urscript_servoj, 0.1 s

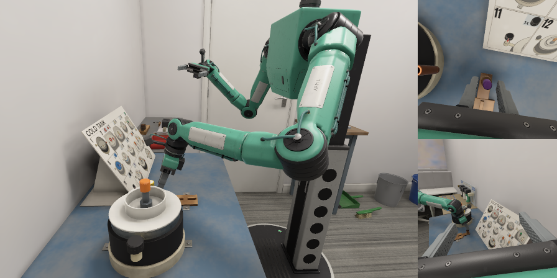R joints 8 27 12 124 -84 69 -52, 515 -223 432, 44 89 -8, 88 -42 21, 110. L joints 31 42 -53 100 -146 74 50, 589 266 72, 35 2 -94, 6 -100 0, 33. Torso joints 816. Base. Camera 466 941 471, -5 -95 -32, -100 4 4
servoj([0.1425, 0.4770, 0.2098, 2.1644, -1.4623, 1.2064, -0.9091]) # right
rq_move(0) # right
servoj([0.5374, 0.7364, -0.9227, 1.7388, -2.5539, 1.2920, 0.8700]) # left
rq_move(179) # left
set_torso([0.816])
set_base([0.000, 0.000, 0.0000])

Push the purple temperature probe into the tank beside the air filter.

servoj([0.5354, 0.7295, -0.9256, 1.7214, -2.5608, 1.2783, 0.8666]) # left
set_base([0.000, 0.000, 0.0001])
